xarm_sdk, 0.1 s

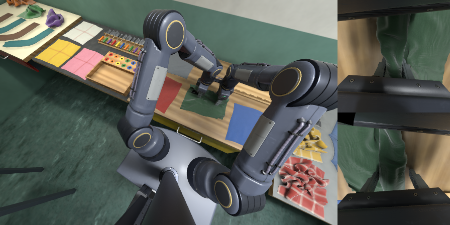R 503 -51 836, 0 0 -100, 97 23 0, 77. L 483 56 834, 0 0 -100, -100 -6 0, 34. Base. Head 30 66. Camera 25 30 1463, 35 20 -92, 50 -87 0
right.set_servo_cartesian([502.9, -51.0, 835.9, -179.7, -0.1, 103.5])
right.set_gripper_position(594)
left.set_servo_cartesian([482.7, 56.5, 834.2, 180.0, 0.3, -86.6])
left.set_gripper_position(260)
base.move(0.0, 0.0, 0.0)
head.move(29.7, 66.1)

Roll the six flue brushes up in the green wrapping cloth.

right.set_servo_cartesian([503.5, -50.9, 835.8, -179.7, -0.1, 103.5])
right.set_gripper_position(571)
left.set_servo_cartesian([483.3, 57.0, 834.5, 179.9, 0.3, -85.9])
left.set_gripper_position(241)
